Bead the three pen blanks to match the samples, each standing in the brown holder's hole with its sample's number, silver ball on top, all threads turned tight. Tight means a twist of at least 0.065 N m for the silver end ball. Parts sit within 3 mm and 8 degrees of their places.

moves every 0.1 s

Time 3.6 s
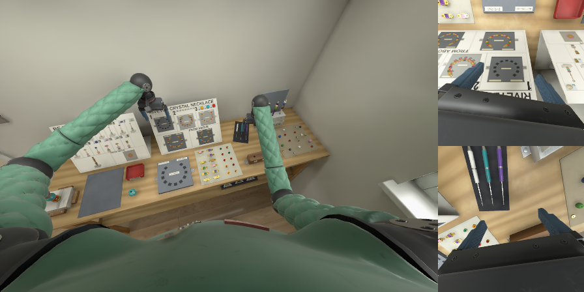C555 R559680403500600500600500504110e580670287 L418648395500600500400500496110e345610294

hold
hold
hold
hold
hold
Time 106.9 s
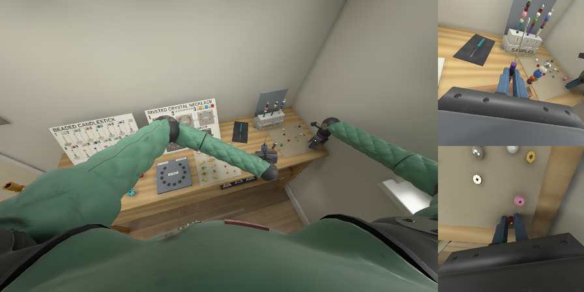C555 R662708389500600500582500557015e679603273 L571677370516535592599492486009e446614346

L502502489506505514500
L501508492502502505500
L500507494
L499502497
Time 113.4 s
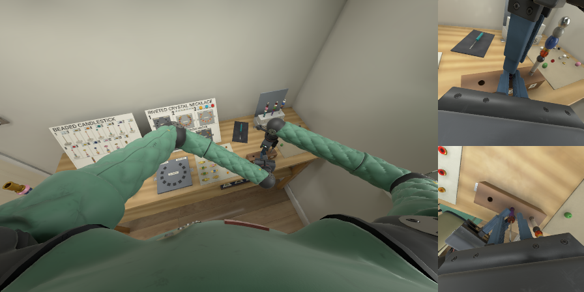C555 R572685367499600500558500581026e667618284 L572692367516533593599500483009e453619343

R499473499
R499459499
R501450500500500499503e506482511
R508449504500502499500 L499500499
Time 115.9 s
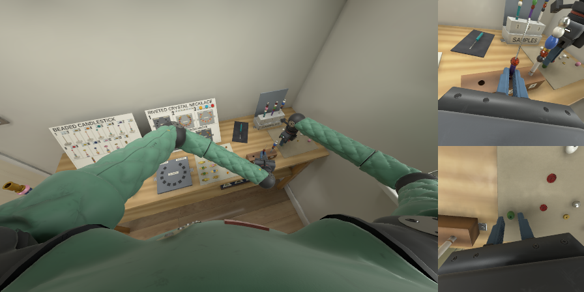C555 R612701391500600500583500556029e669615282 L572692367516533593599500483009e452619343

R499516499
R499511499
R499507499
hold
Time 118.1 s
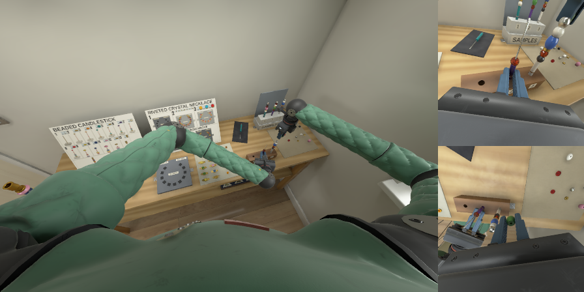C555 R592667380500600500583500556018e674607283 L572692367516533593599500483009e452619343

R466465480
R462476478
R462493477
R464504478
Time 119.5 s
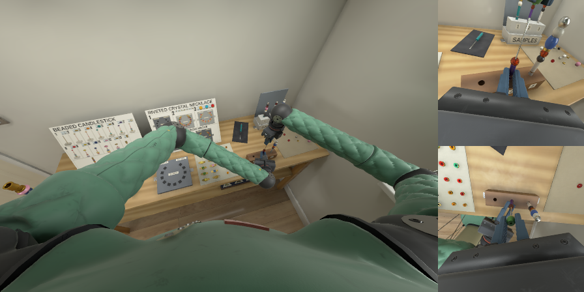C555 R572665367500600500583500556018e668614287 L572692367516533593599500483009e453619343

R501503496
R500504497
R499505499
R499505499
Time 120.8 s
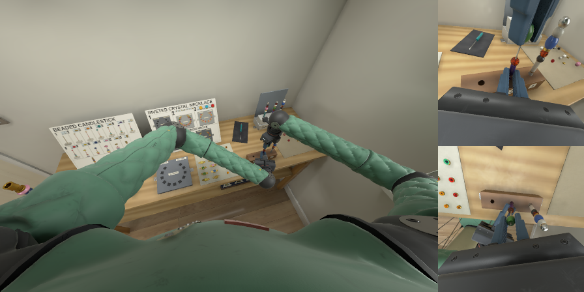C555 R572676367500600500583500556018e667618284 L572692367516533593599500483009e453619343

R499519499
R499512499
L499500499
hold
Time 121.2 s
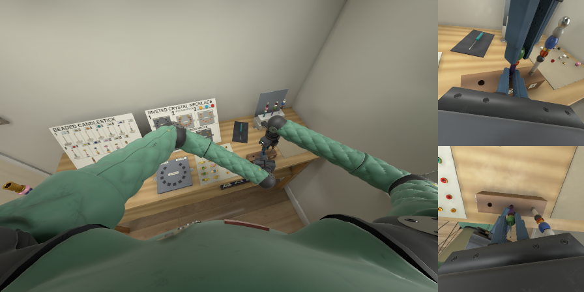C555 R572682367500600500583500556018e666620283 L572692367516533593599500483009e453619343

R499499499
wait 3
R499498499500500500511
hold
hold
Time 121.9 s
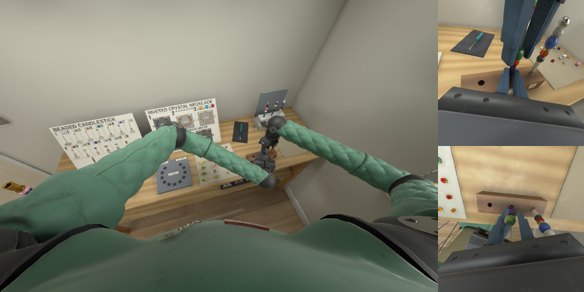C555 R572682367500600500583500556028e666620283 L572692367516533593599500483009e453619343

hold
R499492499
R499481499
R500468499
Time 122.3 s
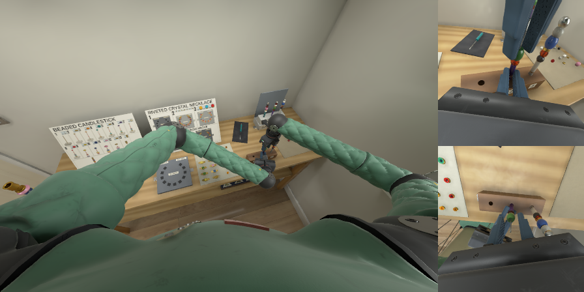C555 R572678366500600500583500556029e667619284 L572692367516533593599500483009e453619343

R500456499e507484509
R508454503500500500494
R519460509
R531475514
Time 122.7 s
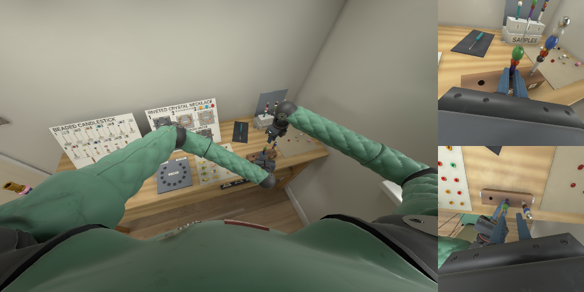C555 R578661369500600500583500556023e671611286 L572692367516533593599500483009e453619343

R540490518
R546503522
R548514523
R545520522
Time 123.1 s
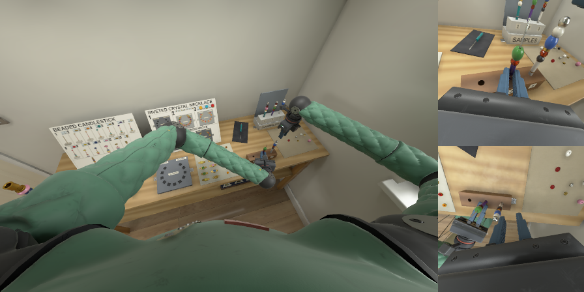C555 R596664378499600499583501556023e676604282 L572692367516533593599500483009e453619343

R543524521
R543527520
R544529520
R543529520
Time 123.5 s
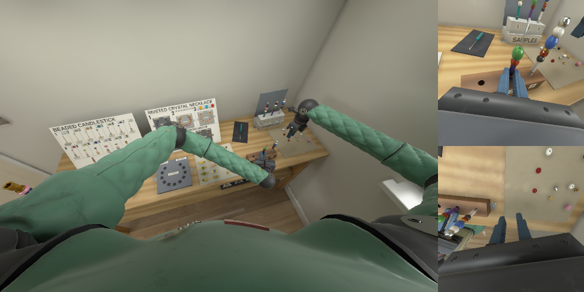C555 R614676387499600499583501556023e678603279 L572692367516533593599500483009e452619343

R543529520501500499500
R543529520
R543529520
R540527519
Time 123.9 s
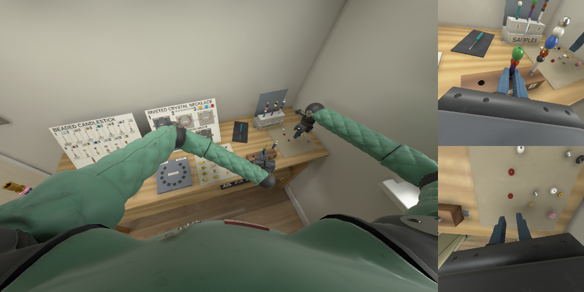C555 R632689396499600499583501556023e676605280 L572692367516533593599500483009e452619343

R537525518
R529522514
R518518508
R508513504
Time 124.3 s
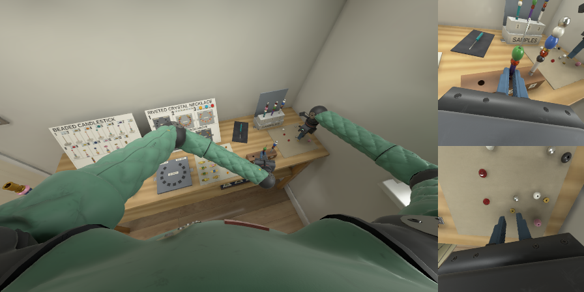C555 R642697401499600500583501556023e673608282 L572692367516533593599500483009e452619343

hold
hold
hold
hold
hold
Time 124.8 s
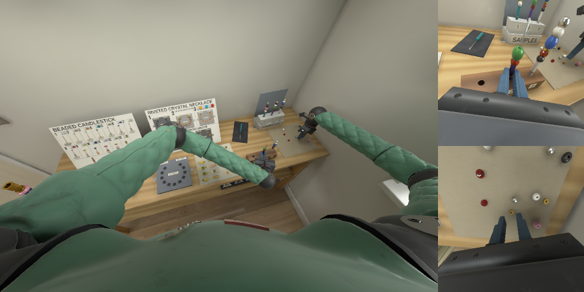C555 R643699401500600500583500556023e673609282 L572692367516533593599500483009e452619343

R500505499
R500513499
R500517499
R499515499
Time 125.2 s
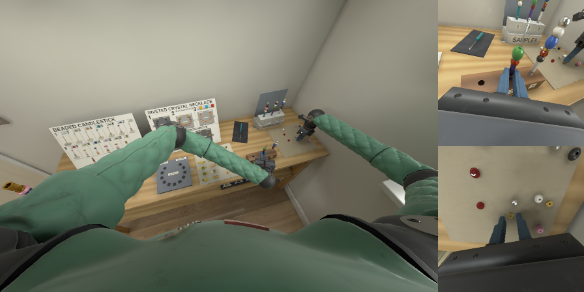C555 R643704401500600500583500556023e672611283 L572692367516533593599500483009e452619343

R499511499
R498507499
R499503499
hold
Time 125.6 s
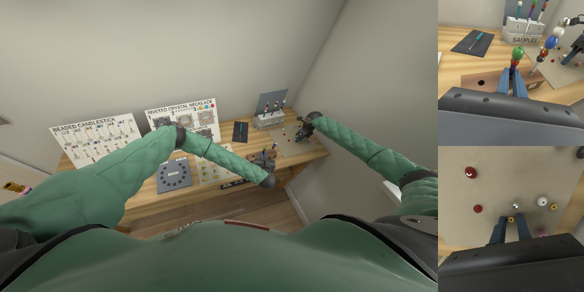C555 R643708401500600500583500556023e670613283 L572692367516533593599500483009e452619343

hold
R500498499500500500486
hold
hold
hold
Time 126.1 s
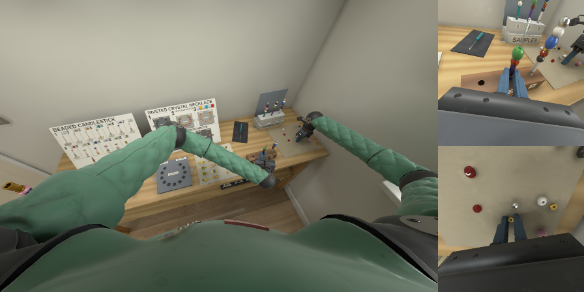C555 R643708401500600500583500556012e670613283 L572692367516533593599500483009e452619343

hold
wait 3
R499486498e500496505
R497474497
R489464494
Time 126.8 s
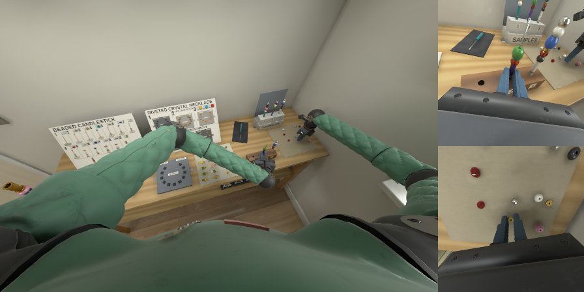C555 R643702401500600500583500556012e672610283 L572692367516533593599500483009e452619343

R477463489
R468465485
R460468481
R456470479
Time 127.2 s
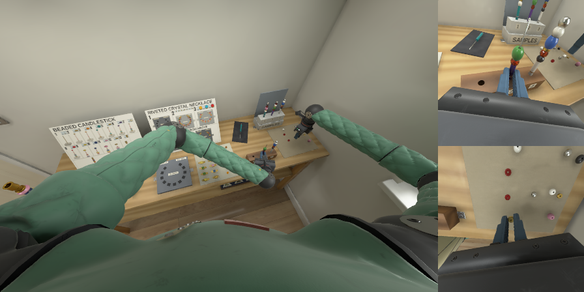C555 R629688394500600500583500556012e676606280 L572692367516533593599500483009e452619343

R455470479
R455470479
R454470478
R454469478
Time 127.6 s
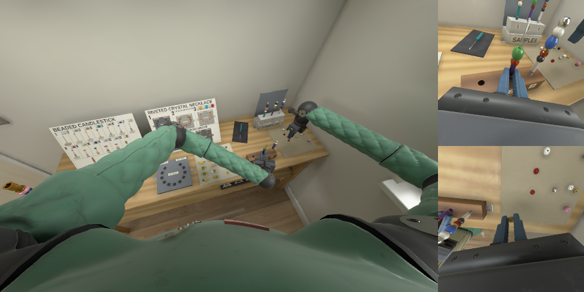C555 R611677386500600500583500556012e677604279 L572692367516533593599500483009e452619343

R454470478
R455470479
R454470478e493504512
R453474478
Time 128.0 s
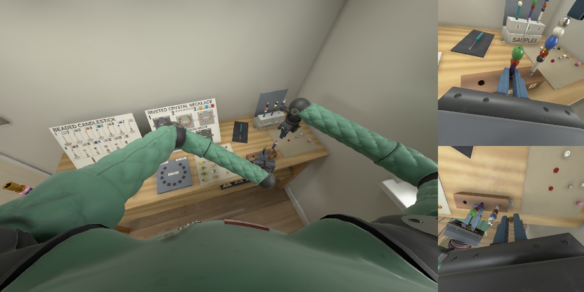C555 R596666379500600500583500556012e676605281 L572692367516533593599500483009e452619343

R452480477
R453492477
R456500479
R467506484
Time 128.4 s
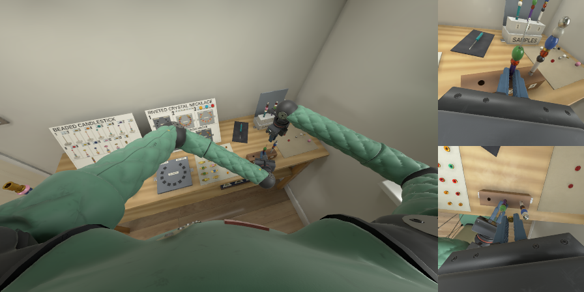C555 R575663369500600500582500557012e671611286 L572692367516533593599500483009e453619343

R479507490
R489505494
hold
R499499498
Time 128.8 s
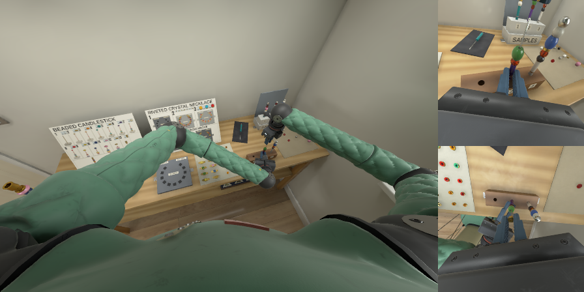C555 R572665367500600500583500556012e668614287 L572692367516533593599500483009e453619343

hold
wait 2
R500500499
R500502498
R500503497
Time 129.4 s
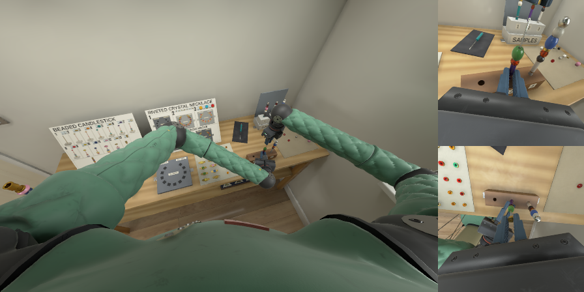C555 R572665367500600500583500556012e668614286 L572692367516533593599500483009e453619343

R500504497
R500504498
R499505499
R499505499
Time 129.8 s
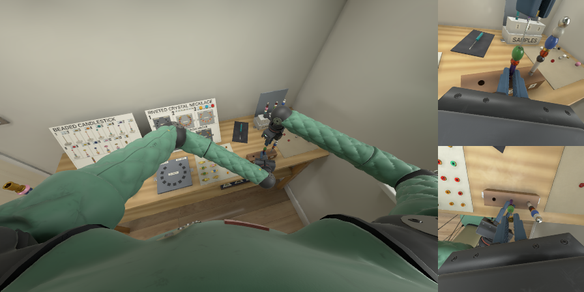C555 R572667367500600500583500556012e668615286 L572692367516533593599500483009e453619343

R499504499
R499502499
hold
hold
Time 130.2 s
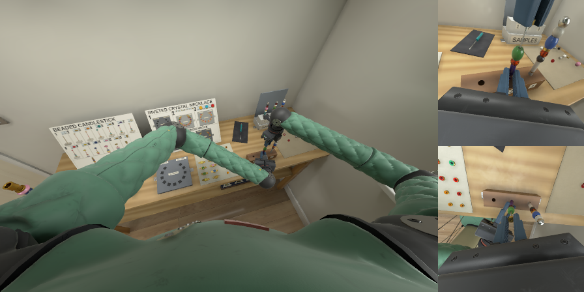C555 R572669367500600500583500556012e668615285 L572692367516533593599500483009e453619343

hold
R499508499
R499518499
R499520499
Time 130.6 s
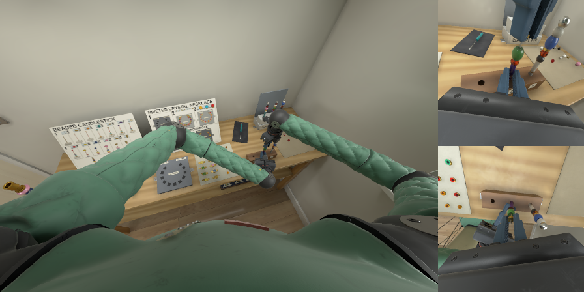C555 R572674367500600500583500556012e668616285 L572692367516533593599500483009e453619343

R499514499
R499507499
hold
hold
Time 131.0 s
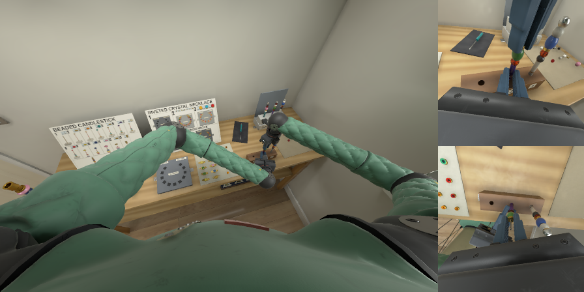C555 R572677367500600500583500556012e667618284 L572692367516533593599500483009e453619343

R499498499500500500511
hold
hold
hold
R499497499
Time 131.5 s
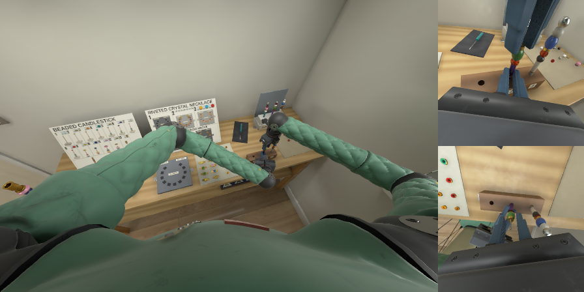C555 R572677367500600500583500556023e667618284 L572692367516533593599500483009e453619343

R499486499
R500475499500501500503
R503468503
R507469508500502500500
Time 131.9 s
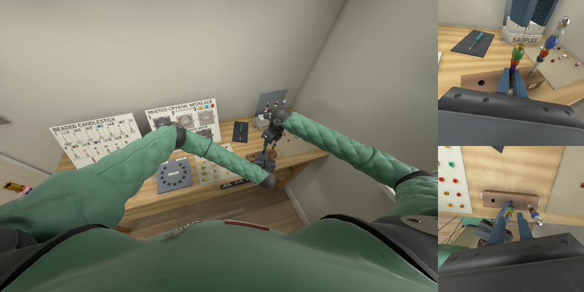C555 R573668368500600500583500556026e668615285 L572692367516533593599500483009e453619343

R516481519500503499500
R524496528500505500500
R530510535500505500500
R532517538500505500500
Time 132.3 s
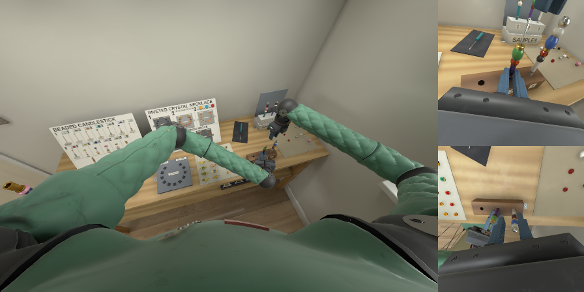C555 R584668380500600499586501550026e669612287 L572692367516533593599500483009e453619343

R533522540
R534523540501503500500
R535524540501503499500
R534523539501503499500
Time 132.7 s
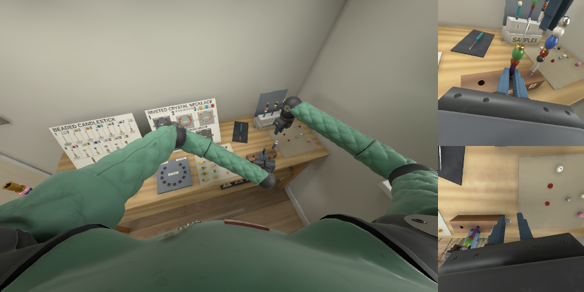C555 R598678397500600499589501546026e666614290 L572692367516533593599500483009e453619343

R534523540
R534523540501502500500
R535524540501503500500
R534524540
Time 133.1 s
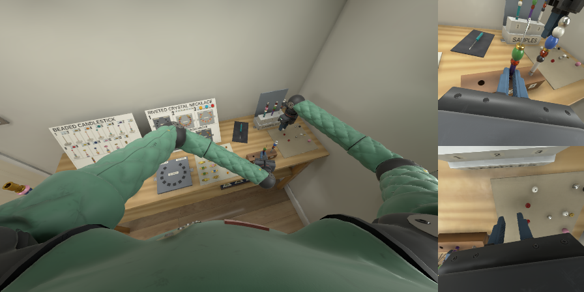C555 R610687411499600499590501543026e661616296 L572692367516533593599500483009e453619343

R531521537501502499500e479504527
R526519532501502499500
R519516522
R511515512
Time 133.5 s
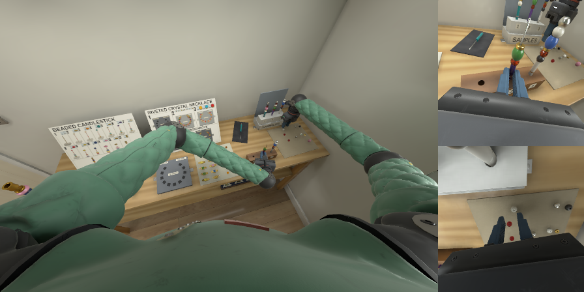C556 R622697425499600500591501541026e655617304 L572692367516533593599500483009e453619343

R505509505
hold
hold
hold
